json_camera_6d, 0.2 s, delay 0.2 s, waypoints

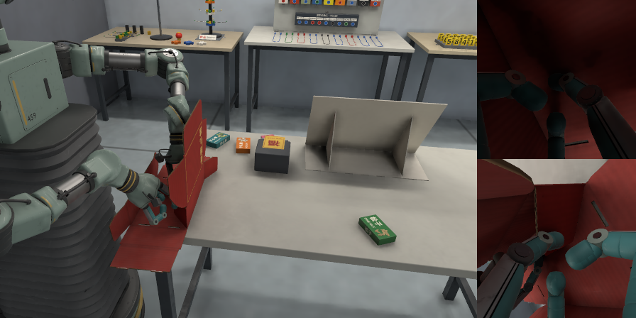R -185 130 1026, 58 46 67, -78 56 29, 10, tips 0 1 146, 17 9 108, -17 9 109. L -180 100 1159, 4 99 12, -100 3 6, 10, tips 0 -2 146, 16 -9 108, -17 -10 109. Base. Camera 1469, 1 -86 -50
{"right": {"position": [-0.185, 0.130, 1.026], "rotation": [0.238, 0.693, -0.681, -0.777, 0.556, 0.294], "gripper": 0.010, "thumb": [0.000, 0.001, 0.146], "index": [0.017, 0.009, 0.108], "middle": [-0.017, 0.009, 0.109]}, "left": {"position": [-0.180, 0.100, 1.159], "rotation": [-0.060, 0.123, -0.991, -0.998, 0.029, 0.064], "gripper": 0.010, "thumb": [0.000, -0.002, 0.146], "index": [0.016, -0.009, 0.108], "middle": [-0.017, -0.010, 0.109]}, "base": [0.000, 0.000, 0.000]}

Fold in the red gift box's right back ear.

{"right": {"position": [-0.156, 0.123, 1.040], "rotation": [0.234, 0.682, -0.693, -0.774, 0.562, 0.291], "gripper": 0.010, "thumb": [0.000, 0.000, 0.147], "index": [0.017, 0.009, 0.108], "middle": [-0.016, 0.009, 0.109]}, "left": {"position": [-0.183, 0.113, 1.168], "rotation": [-0.050, 0.135, -0.990, -0.999, 0.014, 0.052], "gripper": 0.025, "thumb": [0.000, 0.025, 0.156], "index": [0.016, -0.009, 0.109], "middle": [-0.016, -0.009, 0.109]}, "base": [0.000, 0.000, 0.001]}
